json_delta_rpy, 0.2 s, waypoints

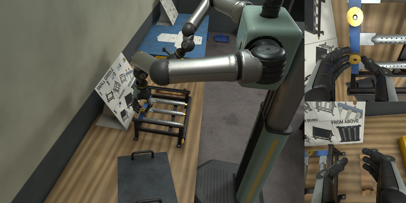R 516 -249 193, 61 0 -79, 2 -100 1, 37, tips 0 -28 145, 23 26 147, 0 27 147, -23 26 147. L 567 45 111, 0 1 -100, -100 7 0, 27, tips 0 23 145, 23 -20 146, 0 -22 147, -23 -20 146. Base. Camera 286 985 933, 18 -76 -62, -97 -23 -1

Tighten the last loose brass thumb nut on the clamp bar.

{"right": {"thumb": {"thumb_x": 0.0, "thumb_y": 0.1, "thumb_z": 0.1}, "index": {"index_x": 0.0, "index_y": -0.6, "index_z": -0.5}, "middle": {"middle_x": 0.0, "middle_y": -0.3, "middle_z": -0.1}, "ring": {"ring_x": 0.0, "ring_y": -0.1, "ring_z": 0.2}}, "left": {"position": {"x": -0.2, "y": 0.1, "z": 0.0}, "grip": 0.10, "thumb": {"thumb_x": 0.0, "thumb_y": -8.5, "thumb_z": -3.0}, "index": {"index_x": 0.0, "index_y": 3.0, "index_z": -0.5}, "middle": {"middle_x": 0.0, "middle_y": 5.3, "middle_z": -1.5}, "ring": {"ring_x": 0.0, "ring_y": 3.1, "ring_z": -1.0}}, "base": {"forward": 0.1, "left": 0.1, "turn_left": 0.0}}
